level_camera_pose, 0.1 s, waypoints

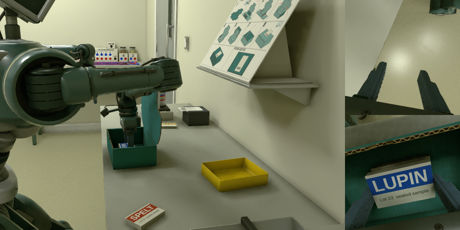R -156 427 1141, 1 100 0, -28 1 96, 89. L -354 301 1341, 0 100 0, -90 0 -44, 50. Base. Camera 464, 1 26 97, 100 -2 0
R461607535501600500472501596089 L412575585500600500410500456050 B500500500

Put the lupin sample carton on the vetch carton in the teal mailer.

R461608535501600500472500596106 B499501499
